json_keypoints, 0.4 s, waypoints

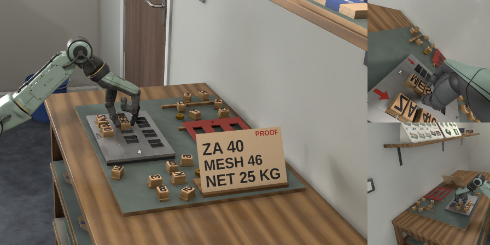R 504 -107 54, 0 -17 -99, 98 -22 4, 13, tips 20 33 148, 21 77 150, 8 54 76, -14 51 67. Base. Camera -223 -1646 819, 47 78 -41, 87 -50 5
{"arm": {"points": [504.4, -86.3, 171.9, 488.1, -103.2, 53.0, 520.4, -110.4, 54.2], "thumb": [19.6, 33.5, 148.4], "index": [20.7, 77.3, 150.1], "middle": [8.4, 54.1, 75.8], "ring": [-13.8, 51.5, 67.4]}, "base": [0.0, 0.0, 0.000]}

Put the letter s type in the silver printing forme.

{"arm": {"points": [504.2, -86.2, 171.3, 485.7, -102.7, 52.4, 522.5, -110.8, 53.7], "thumb": [19.5, 29.6, 148.5], "index": [19.9, 80.9, 150.5], "middle": [8.4, 54.2, 75.7], "ring": [-13.8, 51.5, 67.3]}}
